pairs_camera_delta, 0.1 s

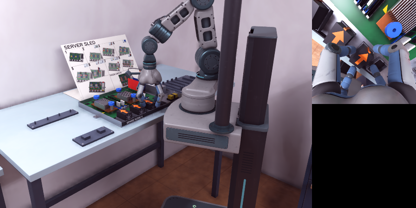R -27 -14 1407, 0 92 38, 69 -28 67, 61, tips 0 -41 157, 46 0 157, 0 39 157, -46 0 157. Base. Camera 584, 0 -92 -39

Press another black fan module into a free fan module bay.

position x=-2 y=-33 z=-13 rotation rx=+0.1 ry=+0.0 rz=+0.0 grip=+4 thumb thumb_x=+0 thumb_y=-1 thumb_z=+0 index index_x=-3 index_y=+0 index_z=+1 middle middle_x=+0 middle_y=+2 middle_z=+0 ring ring_x=+3 ring_y=+0 ring_z=+0 | base forward=+0 left=+0 turn_left=+0.0
